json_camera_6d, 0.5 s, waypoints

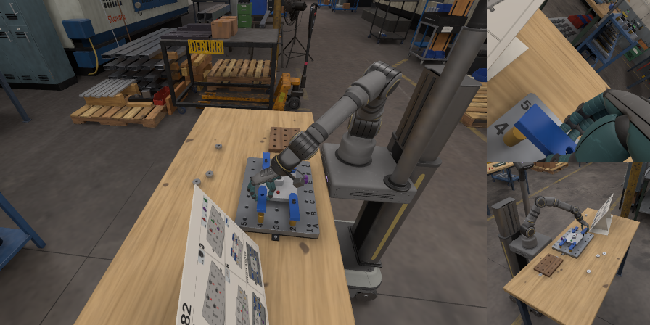R 55 108 743, 2 80 60, -99 -5 11, 23, tips 12 19 104, 17 55 105, 3 56 105. Base. Camera 633, -1 -79 -61
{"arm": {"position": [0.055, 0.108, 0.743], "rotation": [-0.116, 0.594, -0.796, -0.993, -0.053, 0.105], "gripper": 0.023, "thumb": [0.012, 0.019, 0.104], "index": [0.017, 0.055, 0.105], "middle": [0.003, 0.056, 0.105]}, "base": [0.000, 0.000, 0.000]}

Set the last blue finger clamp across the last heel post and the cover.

{"arm": {"position": [0.055, 0.119, 0.752], "rotation": [-0.117, 0.594, -0.796, -0.993, -0.053, 0.106], "gripper": 0.009, "thumb": [0.014, 0.033, 0.101], "index": [0.017, 0.046, 0.103], "middle": [0.004, 0.052, 0.104]}, "base": [0.000, 0.000, -0.001]}
